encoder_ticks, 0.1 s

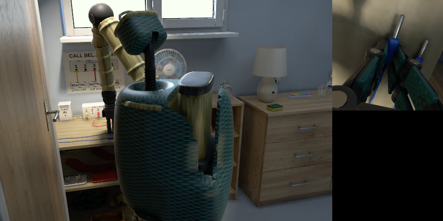R joints 148 3 -34 135 44 -22 84, 455 -456 36, 0 0 -100, -39 92 0, 13. Torso joints 488. Base. Camera -283 1027 707, 24 -92 -32, -97 -25 -1
3737,2078,1658,3588,2550,1795,3005,13,488,0,0,2048

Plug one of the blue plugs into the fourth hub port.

3802,2064,1640,3611,2519,1800,2962,0,488,0,0,2048
